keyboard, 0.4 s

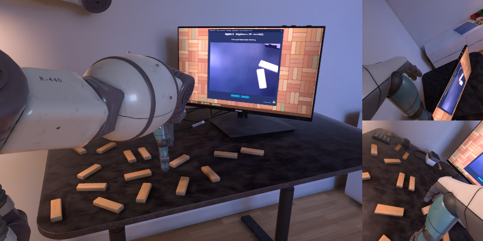R -50 362 758, 0 100 -1, -5 1 100, 67, tips 22 -1 153, 21 117 155, 8 54 93. L 101 -175 1160, 0 100 0, -86 0 -50, 119, tips 21 14 152, 30 -130 154, 6 -130 154. Camera 424, 0 32 95, 100 1 0

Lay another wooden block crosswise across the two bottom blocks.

R> d39 f18 s63 e10
